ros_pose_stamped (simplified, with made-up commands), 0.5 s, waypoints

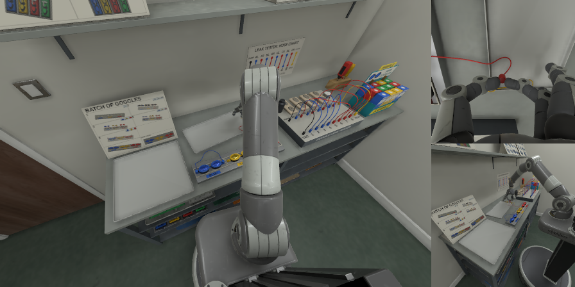R 690 -229 894, 7 2 -100, 97 23 8, 7, tips 0 -18 158, 30 94 176, 0 13 160, -30 94 176. Base. Camera 14 138 1592, 61 -15 -78, -24 -97 0
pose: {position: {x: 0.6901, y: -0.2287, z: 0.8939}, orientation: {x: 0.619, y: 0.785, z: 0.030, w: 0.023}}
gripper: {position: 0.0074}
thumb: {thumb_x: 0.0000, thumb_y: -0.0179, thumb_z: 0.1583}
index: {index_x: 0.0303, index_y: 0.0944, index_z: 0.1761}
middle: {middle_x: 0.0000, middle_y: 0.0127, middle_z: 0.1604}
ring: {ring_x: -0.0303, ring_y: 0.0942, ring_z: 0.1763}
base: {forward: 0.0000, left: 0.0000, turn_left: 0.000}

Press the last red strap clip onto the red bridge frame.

pose: {position: {x: 0.5483, y: -0.3473, z: 0.8938}, orientation: {x: 0.635, y: 0.772, z: 0.026, w: 0.020}}
gripper: {position: 0.0000}
thumb: {thumb_x: 0.0000, thumb_y: -0.0121, thumb_z: 0.1552}
index: {index_x: 0.0303, index_y: 0.0942, index_z: 0.1762}
middle: {middle_x: 0.0000, middle_y: 0.0049, middle_z: 0.1557}
ring: {ring_x: -0.0303, ring_y: 0.0940, ring_z: 0.1764}
